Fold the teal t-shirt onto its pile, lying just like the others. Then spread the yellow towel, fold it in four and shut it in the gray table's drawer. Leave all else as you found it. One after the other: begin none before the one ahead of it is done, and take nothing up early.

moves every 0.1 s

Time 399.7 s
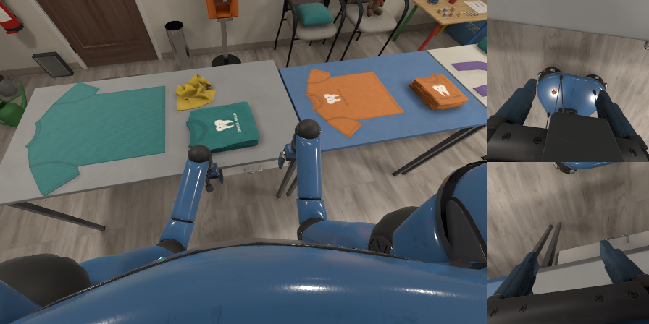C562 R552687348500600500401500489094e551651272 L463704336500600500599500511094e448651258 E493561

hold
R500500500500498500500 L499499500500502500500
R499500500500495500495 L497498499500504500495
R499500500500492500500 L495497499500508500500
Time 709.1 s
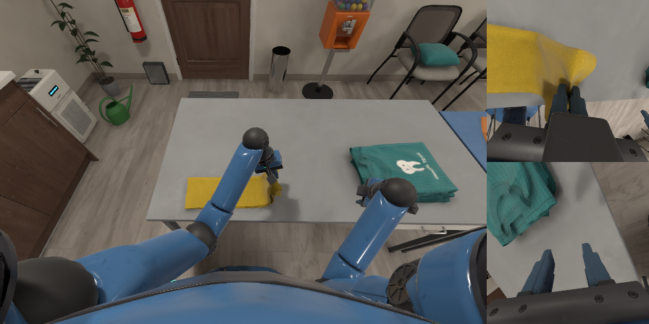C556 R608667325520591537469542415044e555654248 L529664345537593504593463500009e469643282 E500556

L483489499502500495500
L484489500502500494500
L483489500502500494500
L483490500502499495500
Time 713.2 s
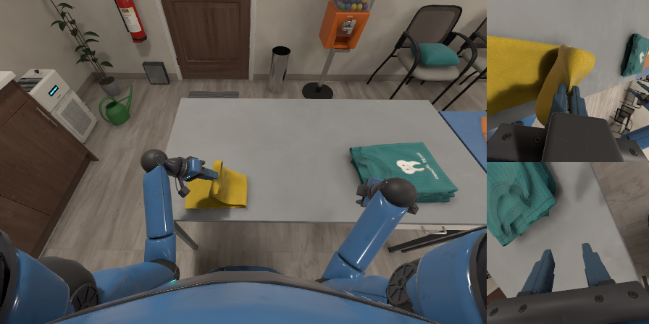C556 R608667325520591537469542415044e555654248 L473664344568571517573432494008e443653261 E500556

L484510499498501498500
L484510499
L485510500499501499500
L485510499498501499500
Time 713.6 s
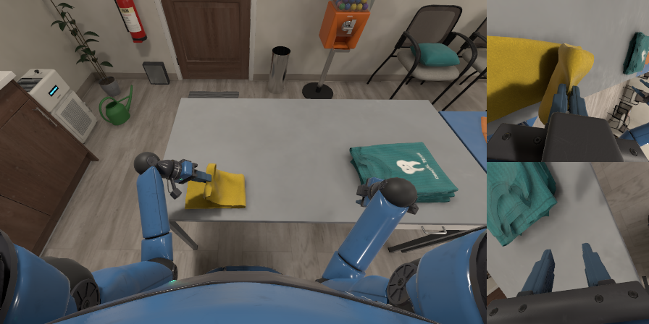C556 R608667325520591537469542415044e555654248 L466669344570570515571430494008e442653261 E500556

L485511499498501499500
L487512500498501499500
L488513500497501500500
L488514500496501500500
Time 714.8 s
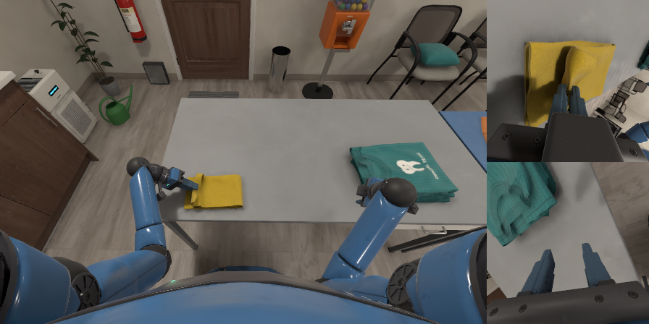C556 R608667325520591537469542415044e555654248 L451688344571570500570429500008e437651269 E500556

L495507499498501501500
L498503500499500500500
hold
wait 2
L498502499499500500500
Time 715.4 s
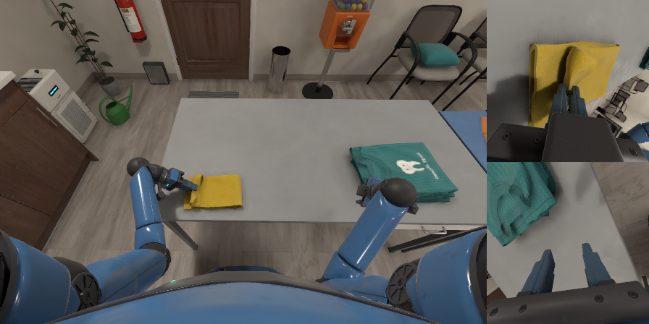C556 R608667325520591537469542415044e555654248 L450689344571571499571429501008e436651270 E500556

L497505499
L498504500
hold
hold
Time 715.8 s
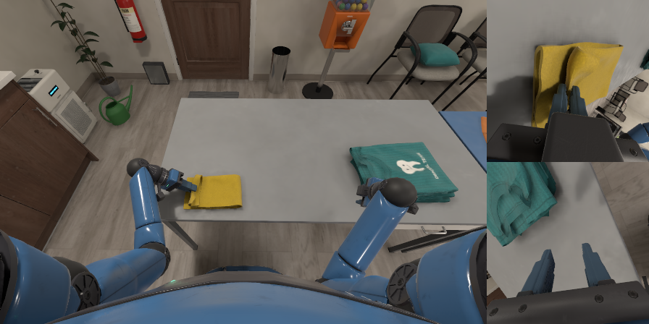C556 R608667325520591537469542415044e555654248 L449690344571571499571429501008e436651270 E500556

L499500500500500501510
L498499500500500502508
L498499500500500502500
L498499500500500502516
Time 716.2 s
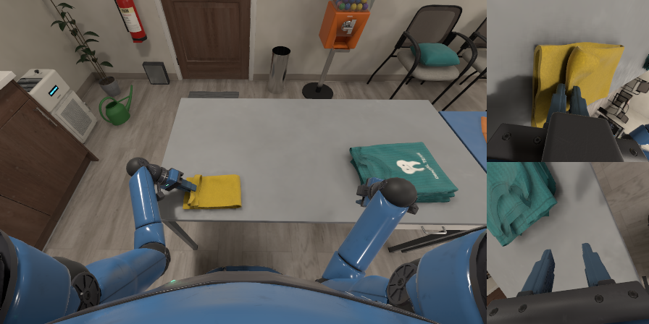C556 R608667325520591537469542415044e555654248 L448690344569572499572431501016e436651270 E500556

L498499500500500503500
L498499500
L499500499500500501500
L499500500
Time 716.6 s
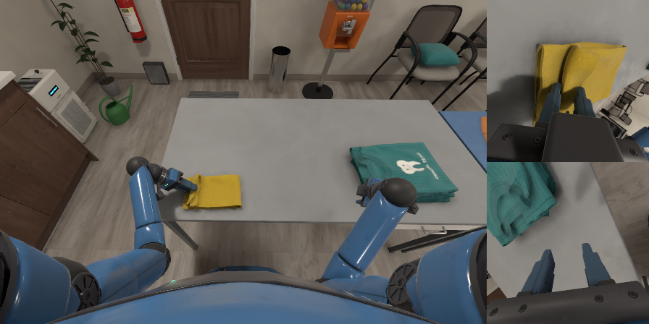C556 R608667325520591537469542415044e555654248 L447690344567574499574433501024e436651270 E500556

hold
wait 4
L498500499500500502500
L496500499500500504500
L494500500500500506500
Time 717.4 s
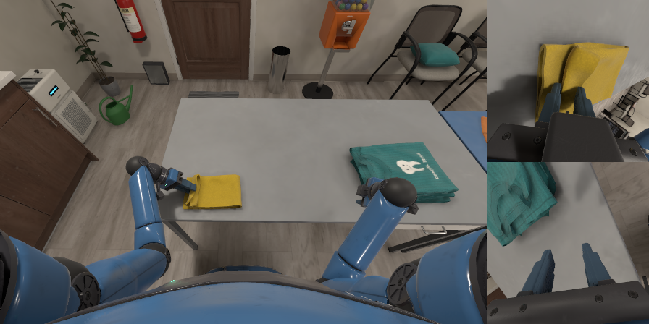C556 R608667325520591537469542415044e555654248 L447690344565576499576435501024e436651270 E500556

L492501500500500507503
L490501500500500508500
L489501499500500510500
L488501499500500510500
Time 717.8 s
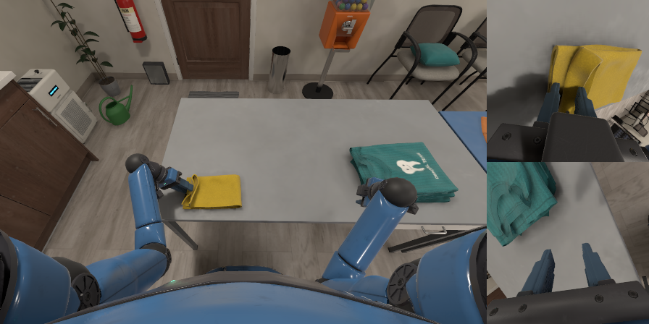C556 R608667325520591537469542415044e555654248 L442690344554584499584446501027e437651270 E500556

L487501500500500510497
L485500500500500510500
L485500500500500510500
L487500500501500510500
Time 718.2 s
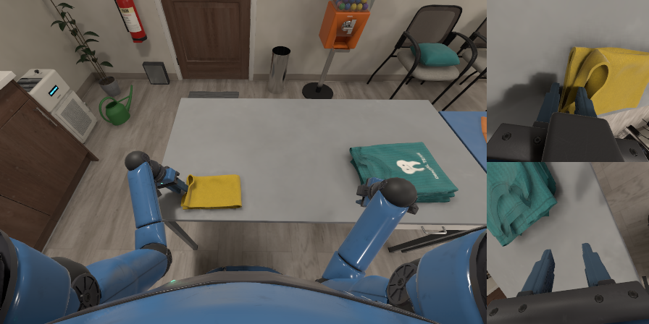C556 R608667325520591537469542415044e555654248 L436691344541591499591459501024e437651270 E500556

L489498500502500510504
L494494499503499509500
L498491499504499508506
L500490499505499508500
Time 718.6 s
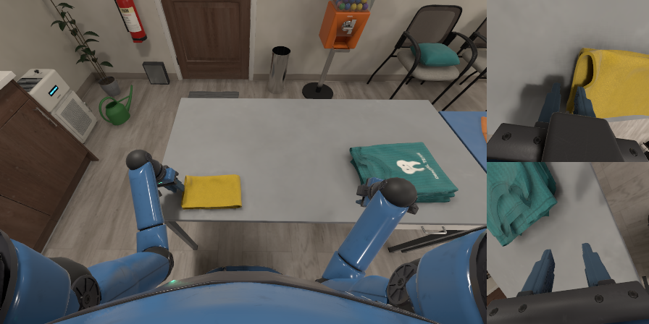C556 R608667325520591537469542415044e555654248 L433689344528596504596472500030e439652267 E500556

L500490500506499508500
L500490500506499508500
L499490500506499508504
L499491500505499507500
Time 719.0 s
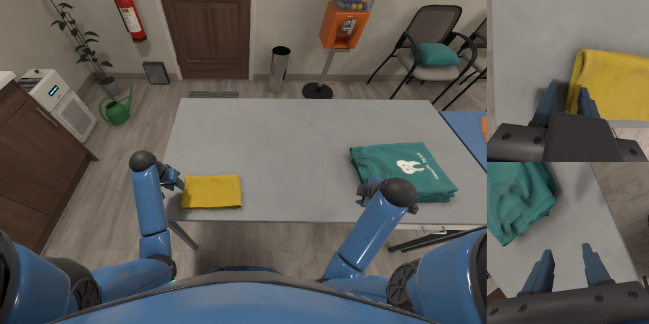C556 R608667325520591537469542415044e555654248 L433684344516598513599484500034e441653262 E500556

L500491500504499506500
L500493500504500505500
L500495500503500503500
hold
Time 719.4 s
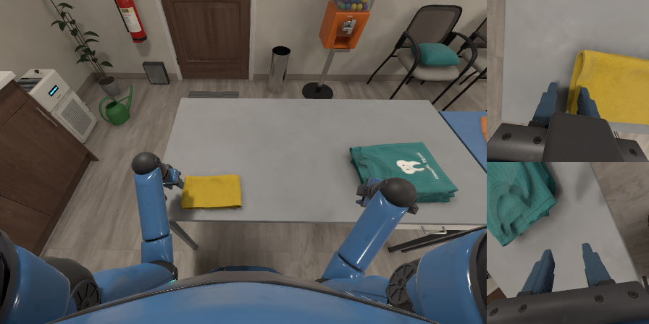C556 R608667325520591537469542415044e555654248 L433681344508598519600492500034e443653260 E500556

L500499500500500501500
hold
hold
L502500500499500500503
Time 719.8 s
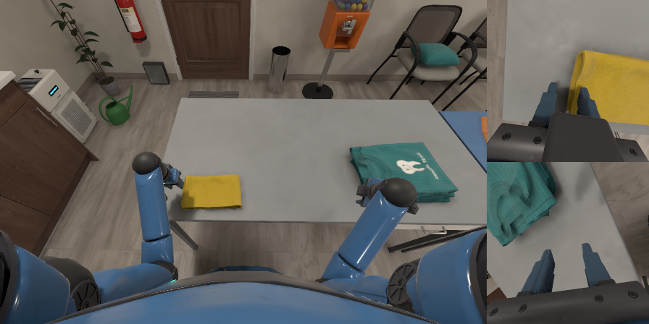C556 R608667325520591537469542415044e555654248 L433681344507598519600493500034e443653260 E500556

L504501500499500500508
L506502500498500501500
L509502500497500501513
L511502500496500501500
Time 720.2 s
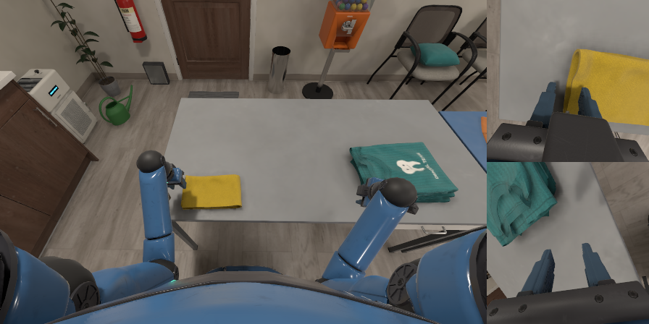C556 R608667325520591537469542415044e555654248 L435681344506598516600494500045e443653261 E500556

L512503500496500502508
L512503500496500502500
L512503500496500501506
L511503500496500501500
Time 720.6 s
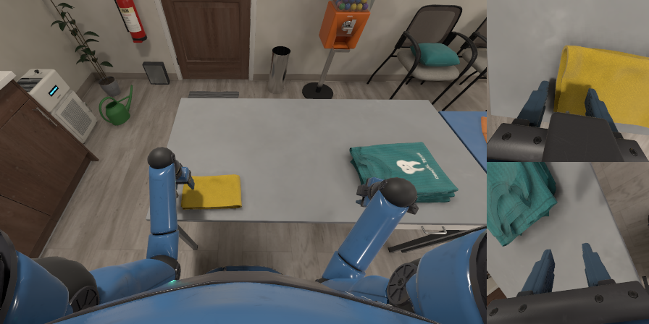C556 R608667325520591537469542415044e555654248 L441683344504599510600496500059e444653263 E500556

L511503500496500501506
L512503500496500501500
L512502500496500502505
L512502500496500502500
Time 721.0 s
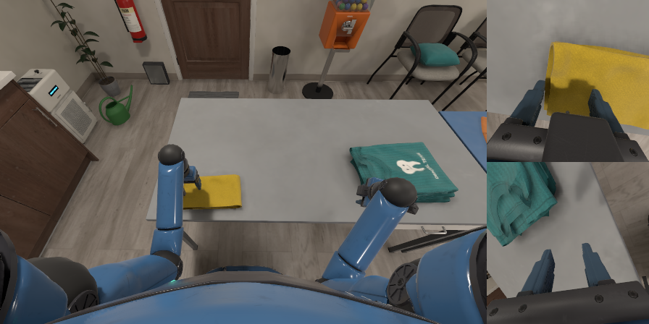C556 R608667325520591537469542415044e555654248 L446684344501600504600499501070e445652266 E500556

L510504500496500501500
L507508500
L503511500
L502512500
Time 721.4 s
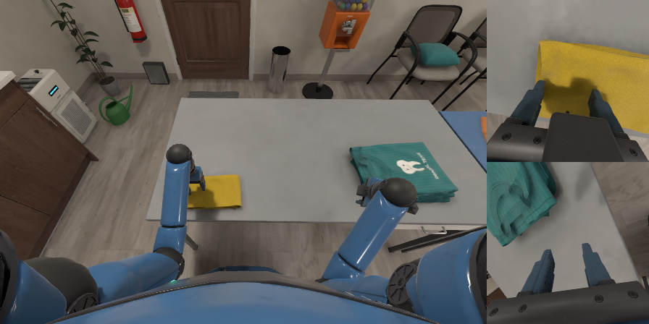C556 R608667325520591537469542415044e555654248 L449688344500600500600500501070e446652267 E500556

L502512500
L501511499
L501510500
L501507500
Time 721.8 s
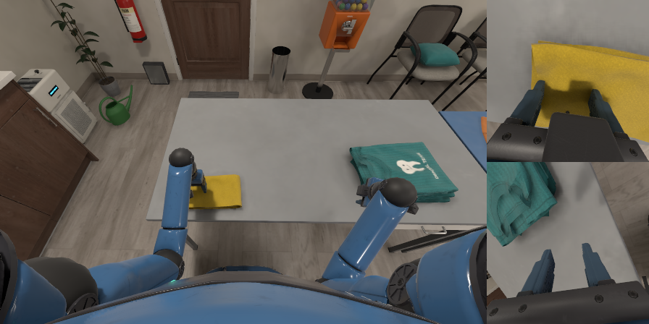C556 R608667325520591537469542415044e555654248 L450693344500600500600500501070e446652266 E500556

L501505500
hold
hold
L502503500499500500492
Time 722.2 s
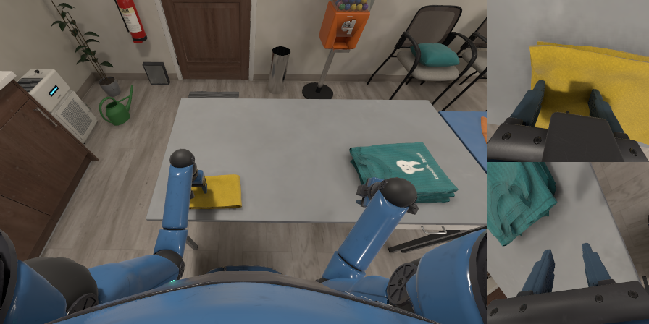C556 R608667325520591537469542415044e555654248 L450694344500600500600500501070e446652266 E500556

L504503500499500500490
L504502499500500500490
L504502499
L504503499500500500490
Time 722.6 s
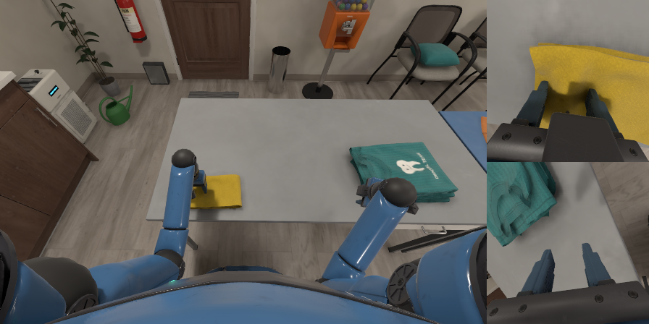C556 R608667325520591537469542415044e555654248 L451694344500600500600500501060e446652266 E500556

L504502500500500500490
L503502500499500500490
L504503500499500499490
L504503499500500500490
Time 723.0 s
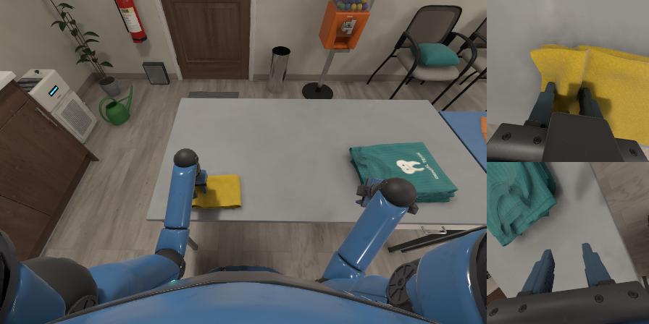C556 R608667325520591537469542415044e555654248 L453694344500600500600500501041e447652267 E500556

L504502499500500500490
L504502499500500500490
L504503499499500500490
L504503499499500499490
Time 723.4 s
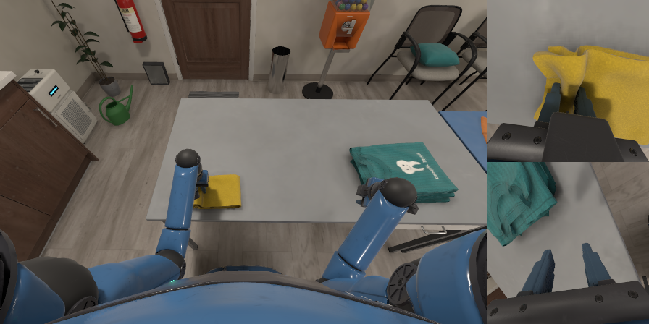C556 R608667325520591537469542415044e555654248 L455693344500600500600500501025e447652266 E500556

L504503500500500499490
L504503500500500500490
L503503499499501500490
L502504499499501500490
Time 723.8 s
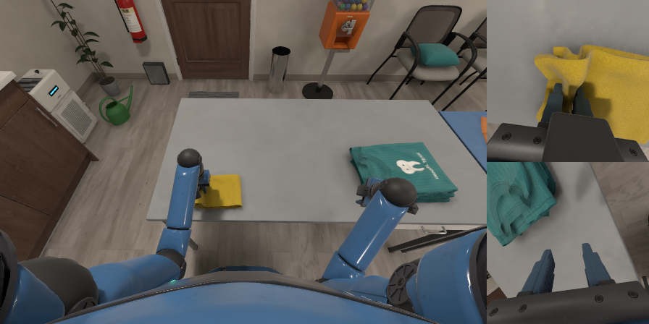C556 R608667325520591537469542415044e555654248 L456693344500600500600500501020e448652267 E500556

L501504500500500499490
L500504499500500499490
L500504499
L501504499499500500500
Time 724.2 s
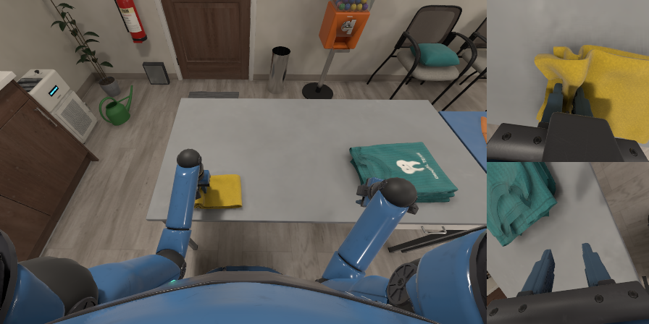C556 R608667325520591537469542415044e555654248 L456693344500600501600500501019e447652266 E500556

hold
L500503500
L501502500
L502500499500500499500
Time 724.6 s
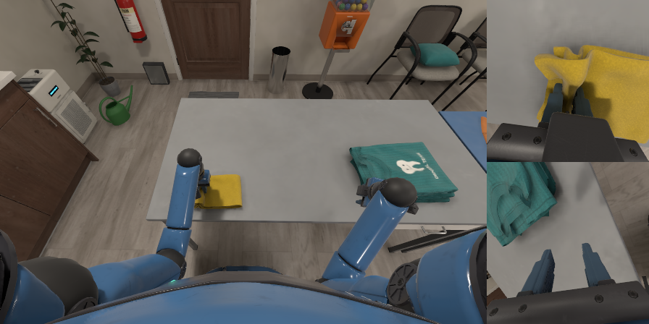C556 R608667325520591537469542415044e555654248 L456693344500600500600500501019e448652267 E500556

L502496499501500499500
L502493499502500499500
L503490500502500499500
L504489500502500499500
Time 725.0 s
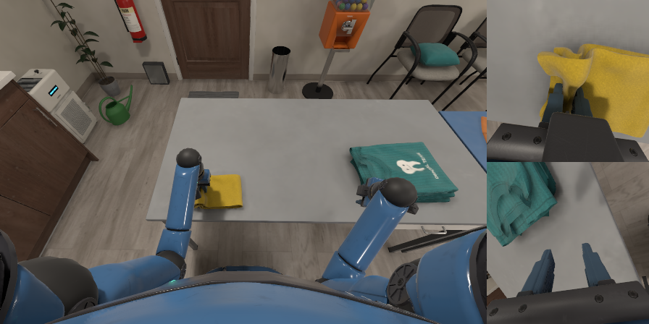C556 R608667325520591537469542415044e555654248 L457690344501600503600499501018e448652265 E500556

L504488500502500499500
L503487500502500499500
L503487500503500499500
L503488500503500499500
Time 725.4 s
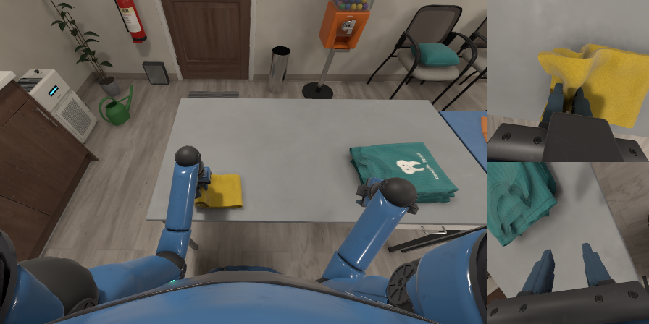C556 R608667325520591537469542415044e555654248 L459684344502600506600498501018e448652265 E500556

L503489500502500499500
L503490500502500499500
L502492500
L501494500
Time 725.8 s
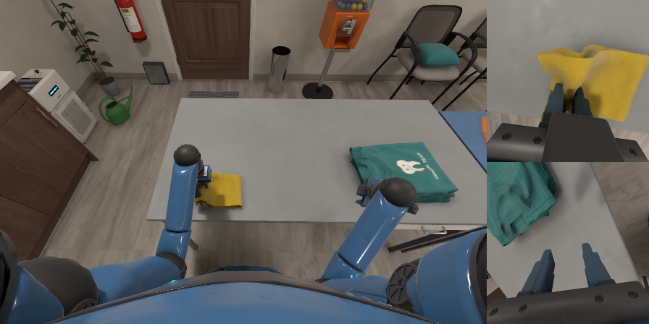C556 R608667325520591537469542415044e555654248 L460680344503600509600497501018e448652265 E500556

hold
hold
hold
hold
R496499502 L501498501501500499500
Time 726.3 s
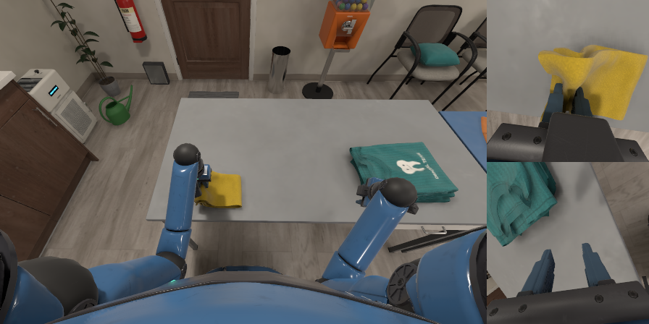C556 R608667325520591537469542415044e555654248 L460680344504600509600496501018e448652265 E500556

R491499504501499499500 L503495501502500497500
R486499506502497499500 L504493502503501496500
R482498508503497499500 L505491503504501496500
R479498510504497499500 L506490503505500496500
